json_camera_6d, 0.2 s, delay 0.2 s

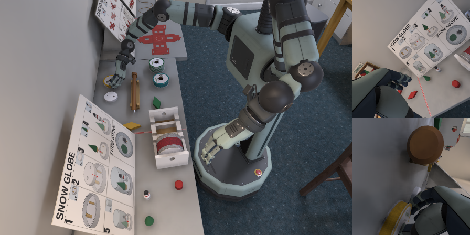R -318 -170 1206, -69 64 33, 38 71 -59, 27, tips 12 20 105, 17 60 106, 4 59 105, -10 54 102. L 120 85 640, 0 63 77, 93 -28 22, 81, tips 13 10 103, 18 -89 104, 3 -89 105, -11 -90 102. Base. Camera 839, 0 -63 -77
{"right": {"position": [-0.318, -0.170, 1.206], "rotation": [0.612, 0.281, 0.739, 0.384, 0.711, -0.589], "gripper": 0.027, "thumb": [0.012, 0.020, 0.105], "index": [0.017, 0.060, 0.106], "middle": [0.004, 0.059, 0.105], "ring": [-0.010, 0.054, 0.102]}, "left": {"position": [0.120, 0.085, 0.640], "rotation": [-0.356, -0.723, 0.592, 0.935, -0.276, 0.224], "gripper": 0.081, "thumb": [0.013, 0.010, 0.103], "index": [0.018, -0.089, 0.104], "middle": [0.003, -0.089, 0.105], "ring": [-0.011, -0.090, 0.102]}, "base": [0.000, 0.000, 0.000]}

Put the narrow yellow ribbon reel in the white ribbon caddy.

{"right": {"position": [-0.323, -0.170, 1.203], "rotation": [0.626, 0.288, 0.724, 0.372, 0.706, -0.602], "gripper": 0.010, "thumb": [0.013, 0.029, 0.103], "index": [0.017, 0.053, 0.104], "middle": [0.004, 0.056, 0.105], "ring": [-0.010, 0.051, 0.102]}, "left": {"position": [0.120, 0.085, 0.640], "rotation": [-0.356, -0.723, 0.592, 0.935, -0.276, 0.225], "gripper": 0.081, "thumb": [0.013, 0.010, 0.103], "index": [0.018, -0.089, 0.104], "middle": [0.003, -0.089, 0.105], "ring": [-0.011, -0.090, 0.102]}, "base": [0.000, 0.000, -0.001]}
